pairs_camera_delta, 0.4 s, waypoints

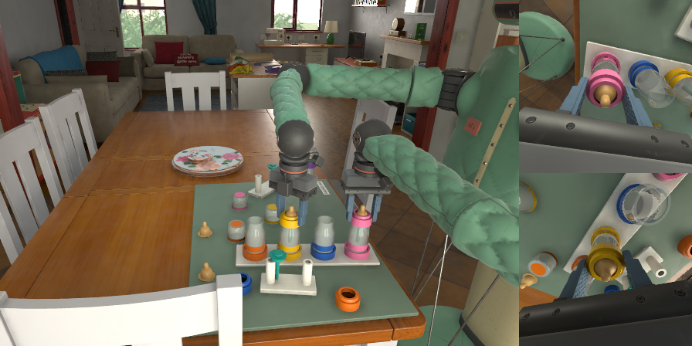R 80 110 950, -1 92 40, 79 26 -56, 52. L 259 109 957, -1 91 41, -100 -1 -2, 52. Base. Camera 1393, 1 -91 -40

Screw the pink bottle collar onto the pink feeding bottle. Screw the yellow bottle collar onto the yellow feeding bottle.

R: position x=+0 y=+5 z=+2 rotation rx=-0.4 ry=+47.6 rz=+21.0 grip=-8 | L: position x=+0 y=+5 z=+2 rotation rx=-0.2 ry=+26.5 rz=+11.8 grip=-8 | base forward=+0 left=+0 turn_left=+0.0
